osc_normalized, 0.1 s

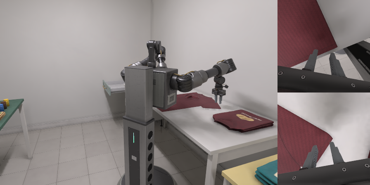R 607 -362 901, 6 -4 -100, -35 -94 1, 33. L 255 22 908, 6 3 -100, -95 -31 -6, 33. Base. Camera -1093 -762 1440, 76 59 -27, 61 -79 -1

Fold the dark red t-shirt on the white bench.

[0.005, -0.002, -0.013, 0.000, 0.000, 0.000, 0.40, -0.036, -0.030, -0.024, 0.001, 0.005, -0.035, 0.40, 0.000, 0.000, 0.000]
